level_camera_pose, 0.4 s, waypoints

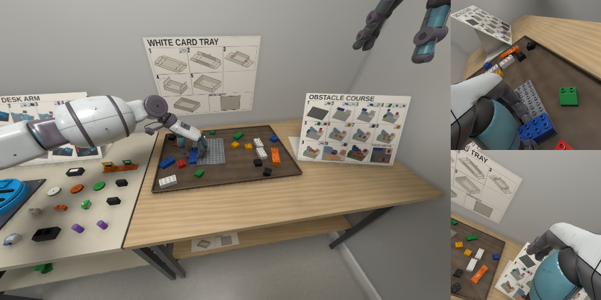R 310 37 346, 0 100 0, 3 0 100, 119, tips 21 -14 152, 30 130 154, 6 130 155. L -146 469 511, 1 100 1, -100 1 -7, 25, tips 22 -34 153, 30 -79 154, 6 -80 153. Base. Head 2 41. Camera 506, 0 66 75, 100 0 0
R578509337500600500503500600119t500500500i500500500m500500500 L463617378501600501400501493025t500500500i500500500m500500500 B500500500 E500500

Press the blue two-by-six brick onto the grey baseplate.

R577510337500600500503500600119 L463618378501600500400501493011t503474492i499515495m500507498
